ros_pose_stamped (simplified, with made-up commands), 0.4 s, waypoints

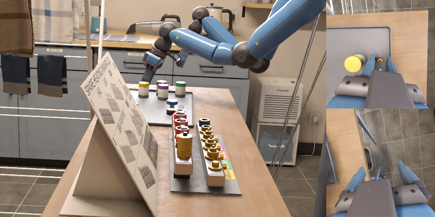R 518 -323 953, 34 0 -94, 0 -100 0, 94. L 658 -71 908, 36 -9 -93, -25 -97 -1, 33. Base. Camera 581 1864 1338, 0 -96 -27, -100 -1 5
right_pose: {position: {x: 0.5183, y: -0.3230, z: 0.9526}, orientation: {x: -0.985, y: 0.001, z: -0.174, w: 0.000}}
right_gripper: {position: 0.0940}
left_pose: {position: {x: 0.6580, y: -0.0714, z: 0.9081}, orientation: {x: 0.974, y: -0.124, z: 0.188, w: 0.020}}
left_gripper: {position: 0.0334}
base: {forward: 0.0000, left: 0.0000, turn_left: 0.000}

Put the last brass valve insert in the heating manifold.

right_pose: {position: {x: 0.5182, y: -0.3230, z: 0.9526}, orientation: {x: -0.985, y: 0.001, z: -0.174, w: 0.000}}
left_pose: {position: {x: 0.6578, y: -0.0717, z: 0.8995}, orientation: {x: 0.974, y: -0.124, z: 0.190, w: 0.020}}
left_gripper: {position: 0.0004}
base: {forward: 0.0000, left: -0.0001, turn_left: 0.000}
